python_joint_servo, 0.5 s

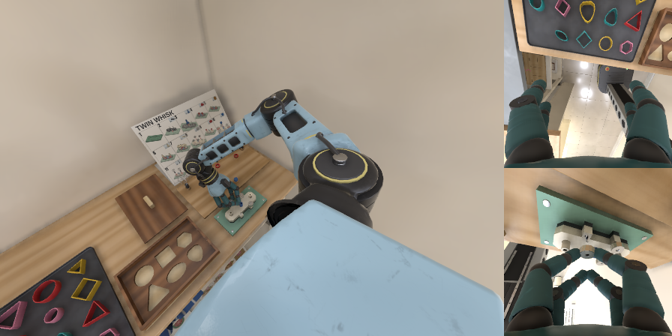R joints 76 53 -110 95 -86 88 -62, 337 -299 85, -51 -14 -85, 24 -97 1, 16, tips 18 -17 131, 19 15 131, -19 4 131, -19 -7 131. L joints -46 80 55 132 90 -101 125, 328 364 288, 0 0 -100, 0 -100 0, 112, tips 19 66 131, 19 -66 131, -19 -66 131, -19 66 131. Torso joints 874. Base. Head -56 51. Camera 96 -63 689, 35 -53 -77, -83 -56 0
right.servo_j([1.331, 0.929, -1.918, 1.654, -1.504, 1.542, -1.082])
right.gripper.move(0.016)
right.move_thumb(0.018, -0.017, 0.131)
right.move_index(0.019, 0.015, 0.131)
right.move_middle(-0.019, 0.004, 0.131)
right.move_ring(-0.019, -0.007, 0.131)
left.servo_j([-0.808, 1.396, 0.958, 2.311, 1.578, -1.756, 2.175])
left.gripper.move(0.112)
left.move_thumb(0.019, 0.066, 0.131)
left.move_index(0.019, -0.066, 0.131)
left.move_middle(-0.019, -0.066, 0.131)
left.move_ring(-0.019, 0.066, 0.131)
torso.move(0.874)
base.move(0.000, 0.000, 0.000)
head.move(-0.982, 0.882)

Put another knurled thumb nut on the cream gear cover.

right.servo_j([1.319, 0.926, -1.915, 1.638, -1.500, 1.526, -1.098])
right.gripper.move(0.001)
right.move_thumb(0.019, -0.009, 0.128)
right.move_index(0.019, 0.002, 0.126)
right.move_middle(-0.019, -0.010, 0.124)
right.move_ring(-0.019, 0.006, 0.124)
